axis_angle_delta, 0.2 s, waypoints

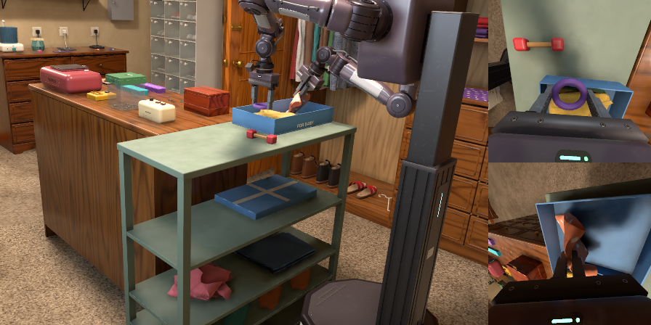R 534 -128 1003, 49 14 -86, -87 0 -50, 9. L 483 151 1006, 0 0 -100, 100 0 0, 66. Base. Camera -646 1422 1362, 65 -69 -33, -71 -70 5

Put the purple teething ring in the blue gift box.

right position: -0.1 0.0 0.0; rotation: -0.14 -0.99 0.01 0.3; gripper: 0.6
left position: 0.0 0.0 0.0; rotation: 0.99 -0.05 0.14 0.1; gripper: 5.6
base: 0.0 0.0 0.0
